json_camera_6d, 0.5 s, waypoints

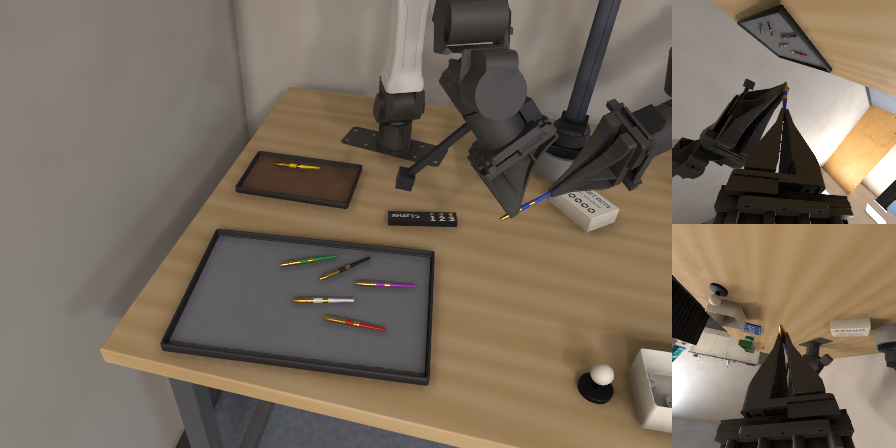R 227 -21 753, 61 71 36, -9 -39 92, 5. L 289 -45 748, -91 41 -2, 38 81 -45, 3. Camera 1398, 0 -77 -64
{"right": {"position": [0.227, -0.021, 0.753], "rotation": [-0.791, 0.587, 0.173, -0.085, -0.386, 0.918], "gripper": 0.005}, "left": {"position": [0.289, -0.045, 0.748], "rotation": [0.164, 0.419, 0.893, 0.377, 0.810, -0.449], "gripper": 0.003}}

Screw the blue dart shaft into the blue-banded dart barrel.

{"right": {"position": [0.227, -0.021, 0.753], "rotation": [-0.791, 0.587, 0.173, -0.085, -0.386, 0.918], "gripper": 0.001}, "left": {"position": [0.289, -0.044, 0.746], "rotation": [0.281, 0.959, 0.031, -0.164, 0.079, -0.983], "gripper": 0.000}}
